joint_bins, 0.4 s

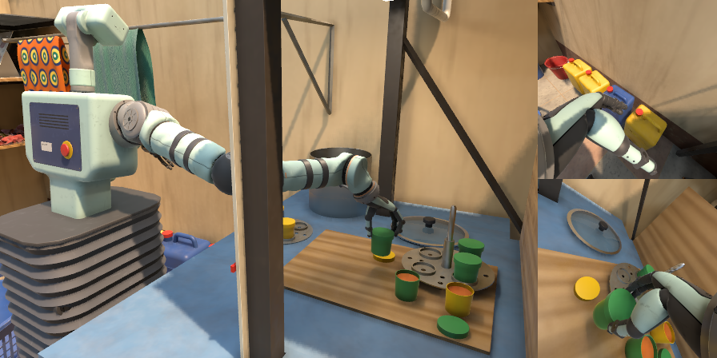R joints -16 71 28 66 78 -61 34, 297 -787 878, 0 0 -100, 64 -77 0, 52, tips 12 10 104, 17 74 105, 3 74 105. L joints 25 11 -30 132 49 -143 172, 435 80 929, 44 -57 -70, -47 -81 36, 81, tips 13 10 103, 18 -89 104, 3 -90 105. Torso joints 246. Base. Camera -625 -1011 1298, 82 50 -29, 52 -86 -2

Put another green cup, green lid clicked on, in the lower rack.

132 128 125 124 128 128 126 116 128 128 128 128 128 128 128 128 128 129 127 127 126 128 128 128 255 128 128 128 128 128 128 128 128 128 128 161 94 128
